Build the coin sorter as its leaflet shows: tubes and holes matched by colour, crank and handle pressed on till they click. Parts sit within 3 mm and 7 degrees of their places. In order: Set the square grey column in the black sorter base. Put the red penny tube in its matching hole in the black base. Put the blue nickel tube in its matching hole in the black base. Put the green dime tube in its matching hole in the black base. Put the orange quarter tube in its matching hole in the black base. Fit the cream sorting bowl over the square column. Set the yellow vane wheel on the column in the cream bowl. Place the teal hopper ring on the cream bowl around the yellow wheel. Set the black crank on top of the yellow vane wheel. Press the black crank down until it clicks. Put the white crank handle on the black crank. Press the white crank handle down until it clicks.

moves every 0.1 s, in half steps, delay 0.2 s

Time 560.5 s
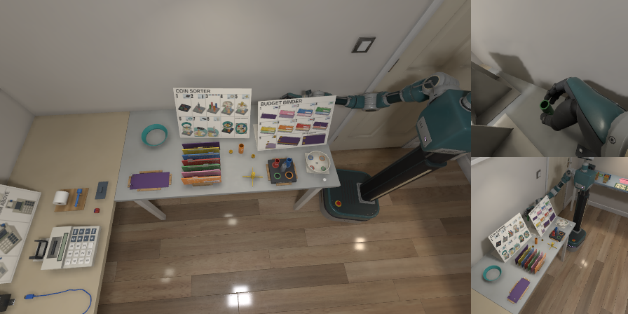C562 R573769479425555464458501591025t515526624i524567625m507567625r490540566l479539559e703750471

Rt500499500i499500500m500495500
Rt500503499i500498499m500499499
Rt501509498i499496499m500498499r500500498l500500499
Rt501513497i500495499m499497498r500500497l500500497
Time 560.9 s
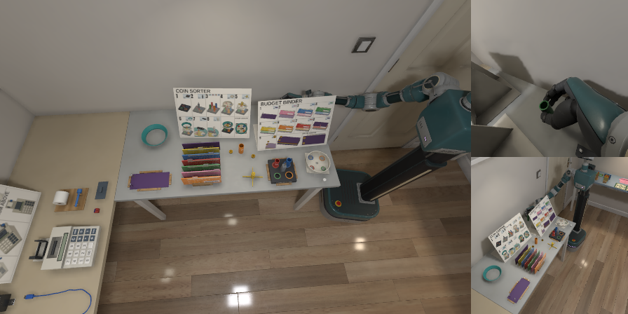C562 R573769479425555464458501591020t515528625i524563626m507562626r490540566l479539559e703750471

R502488496r500500497
R502468496i499493498m500495498r500500497l501500497e496492516
R498444499499498502500m500494498r500500497e494484524
R494424499498496504500t501511497i499492498r500500497l501501498e489480526
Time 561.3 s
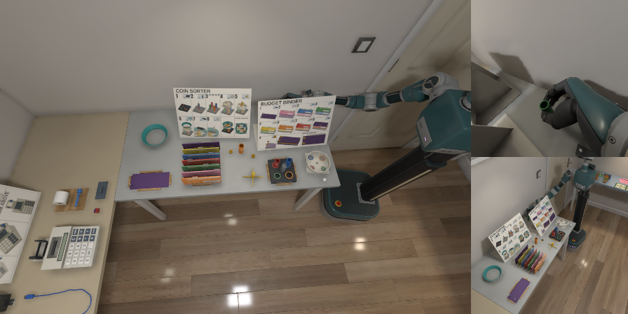C562 R573768479425556464458501591018t515530624i524563626m506562625r490540564l479540557e703750471

R493412496497496505500r500500497l500500498e484478526
R491410495499496506500e482476527
R488412494498494508500t501512497m500495498r500501497l500500498
R485412494496492507500
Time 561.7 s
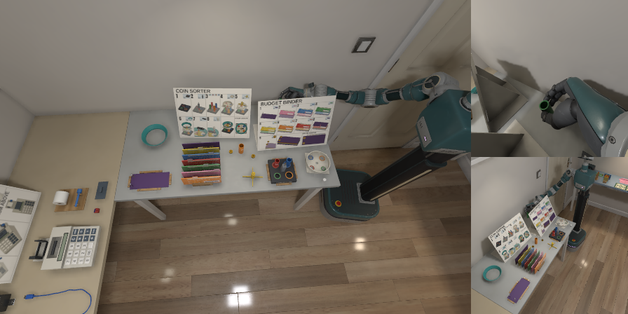C562 R572754479424553462456501590017t515530624i524562626m506562625r490540560l479540554e701746476

R483412493497494505500l500501498
R479412489498496504500r500501499
R477414484499496502500l500501499
R477414479501498498500t502513497r499501499l500501499e452462506
